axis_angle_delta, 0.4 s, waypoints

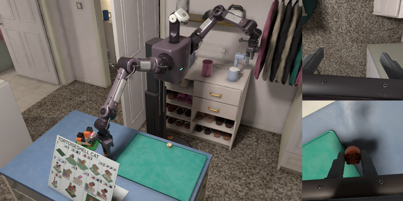R 38 -748 934, 0 0 -100, -97 25 0, 30. L 491 323 1198, 0 0 -100, 0 100 0, 110. Base. Camera 883 -1459 2036, -48 67 -57, 82 57 -3

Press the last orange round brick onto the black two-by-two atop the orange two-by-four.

right position: -13.3 1.4 5.9; rotation: 0.01 0.01 -1.00 25.2; gripper: 0.0
left position: 0.0 0.0 0.0
base: 0.0 0.0 0.0
